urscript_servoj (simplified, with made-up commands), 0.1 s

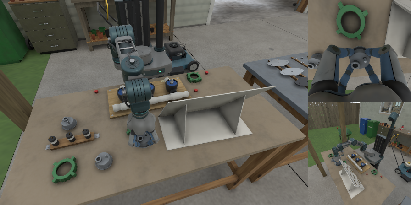R joints 55 -56 51 54 1 74 -39, 669 -129 73, 1 0 -100, 78 63 1, 49, tips 0 -34 157, 35 0 157, 0 35 157, -34 0 157. Torso joints 584. Base. Camera 1021 -173 647, -67 18 -72, 27 96 -1
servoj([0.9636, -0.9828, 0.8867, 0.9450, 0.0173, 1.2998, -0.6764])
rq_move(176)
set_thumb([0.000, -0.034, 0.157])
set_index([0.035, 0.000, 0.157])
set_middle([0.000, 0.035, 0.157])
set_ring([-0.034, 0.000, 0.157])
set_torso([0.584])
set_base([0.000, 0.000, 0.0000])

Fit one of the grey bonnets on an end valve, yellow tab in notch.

servoj([1.0907, -1.1367, 0.7322, 1.1280, -0.0014, 1.2773, -0.4219])
rq_move(200)
set_thumb([0.000, -0.024, 0.153])
set_index([0.019, 0.000, 0.151])
set_middle([0.000, 0.018, 0.151])
set_ring([-0.019, 0.000, 0.151])
set_base([0.000, 0.000, 0.0001])
